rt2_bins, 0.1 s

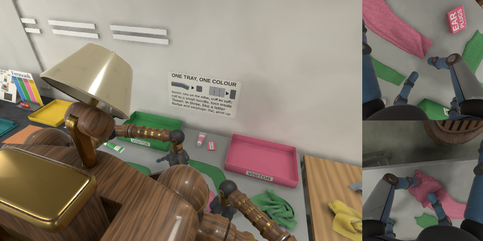R 369 -352 824, 4 3 -100, 76 64 5, 43, tips 0 -31 178, 146 0 157, 0 31 178, -146 0 157. L 526 -55 904, 0 0 -100, -98 19 0, 40, tips 0 30 179, 146 0 157, 0 -30 179, -145 0 158. Base. Camera -244 -368 1908, 75 28 -60, 35 -94 -1

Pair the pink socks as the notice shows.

0 128 128 128 128 128 128 198 128 128 128 128 128 128 128 128 128 128 128 128 128 128 128 128 128 128 203 128 128 128 128 128 128 128 128 128 128 128 128 128 128 128
